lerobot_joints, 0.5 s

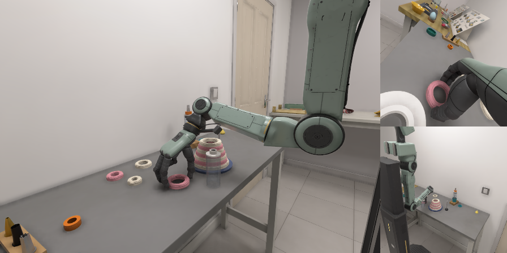R joints -9 -8 112 34 -86 -61, 419 176 24, 1 2 -100, 30 95 2, 73, tips 20 7 149, 31 99 150, 8 98 150, -13 50 72. Torso joints 759. Camera -10 541 329, 68 -70 -22, -72 -70 -3
{"j1.pos": -8.6, "j2.pos": -7.7, "j3.pos": 111.6, "j4.pos": 33.9, "j5.pos": -85.8, "j6.pos": -61.0, "grip.pos": 63, "thumb_x.pos": 19.6, "thumb_y.pos": 6.7, "thumb_z.pos": 148.6, "index_x.pos": 30.7, "index_y.pos": 99.1, "index_z.pos": 150.4, "middle_x.pos": 8.0, "middle_y.pos": 98.4, "middle_z.pos": 149.9, "ring_x.pos": -13.4, "ring_y.pos": 50.4, "ring_z.pos": 72.2, "t1.pos": 759.3}

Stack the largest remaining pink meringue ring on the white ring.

{"j1.pos": -8.6, "j2.pos": -7.6, "j3.pos": 112.1, "j4.pos": 33.9, "j5.pos": -86.3, "j6.pos": -60.7, "grip.pos": 50, "thumb_x.pos": 19.7, "thumb_y.pos": 13.7, "thumb_z.pos": 149.3, "index_x.pos": 30.5, "index_y.pos": 96.6, "index_z.pos": 150.3, "middle_x.pos": 8.0, "middle_y.pos": 95.5, "middle_z.pos": 149.3, "ring_x.pos": -13.4, "ring_y.pos": 49.9, "ring_z.pos": 72.6, "t1.pos": 759.3}
